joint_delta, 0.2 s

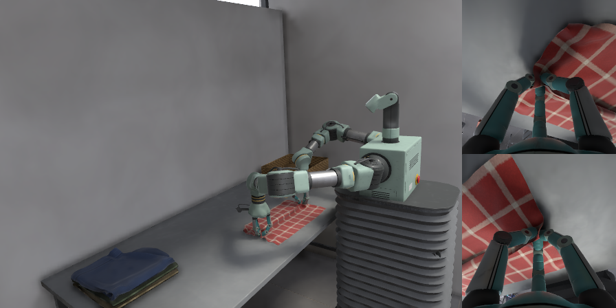R joints 102 13 -114 102 -106 79 32, 454 -20 794, 1 0 -100, -86 -52 0, 0, tips 0 -12 145, 1 3 146, -8 2 144. L joints 104 63 -118 107 -114 87 -12, 448 376 794, 0 0 -100, 88 -48 0, 1, tips 0 12 145, 3 0 146, -10 -3 145. Torso joints 253. Base. Camera -368 1459 1492, 64 -73 -24, -76 -64 -8

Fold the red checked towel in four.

R496496499496500499500543t500531478i465477459m535482466 L495498500501500496504544t500469478i462520458m538519464 B500500500
